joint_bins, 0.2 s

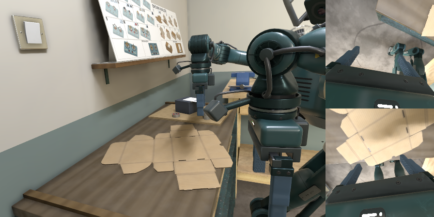R joints 103 12 -86 92 -77 97 -99, 416 16 973, 0 0 -100, 0 -100 0, 110. L joints 37 106 -27 127 107 -91 28, 291 405 946, 0 0 -100, 0 -100 0, 110. Torso joints 295. Base. Camera 374 729 1165, 24 -94 -26, -97 -23 -7

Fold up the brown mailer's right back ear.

126 131 127 128 126 127 123 162 120 115 140 129 122 120 141 162 128 128 128 128
